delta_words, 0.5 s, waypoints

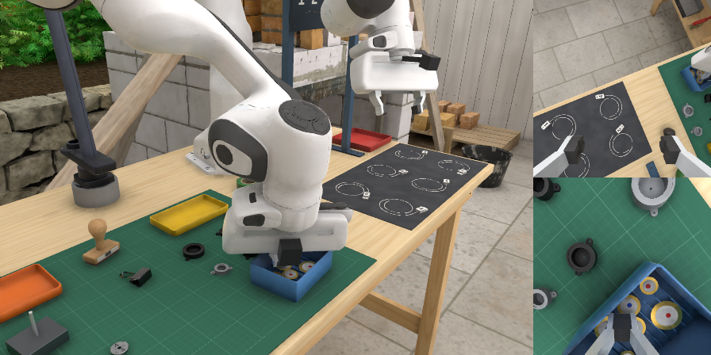R 25 426 628, -9 96 25, 99 5 14, 0. L 270 230 876, 11 89 -44, -90 -10 -43, 80. Camera 453, 0 40 92, 100 0 0

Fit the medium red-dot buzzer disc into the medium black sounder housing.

R right 11 up 5 near 9 cw 30 tipright 3 open 30 L right 0
